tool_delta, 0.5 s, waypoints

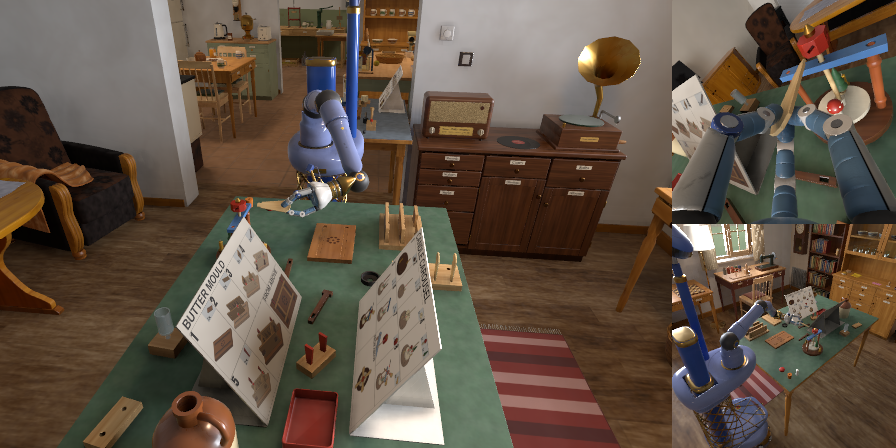R -149 599 1172, -91 18 -38, -2 88 47, 1, tips 0 -9 147, 6 5 145, -6 5 145. Base. Camera 801, 1 49 87, 100 -1 0

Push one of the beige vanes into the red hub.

R511507525500500500499t500514493i487491491m513491491 B500500500
